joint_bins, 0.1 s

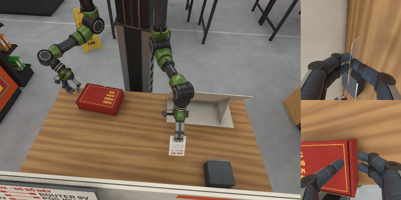R joints 21 -11 97 53 -104 61, 386 -200 133, 16 27 -95, 18 -95 -24, 24, tips 0 -21 145, 12 20 147, -12 20 147. L joints 36 -3 99 1 -89 -19, 487 474 185, 70 23 -68, -66 -18 -73, 0, tips 0 7 144, 12 -7 146, -12 -7 146. Torso joints 822. Base. Camera 878 457 955, -57 -19 -80, -35 94 2

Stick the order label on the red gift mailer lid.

128 128 128 128 128 128 48 128 128 128 128 128 128 128 128 128 116 120 135 126 129 140 1 128 128 128 128 128 128 128 128 128 128 128 128 128
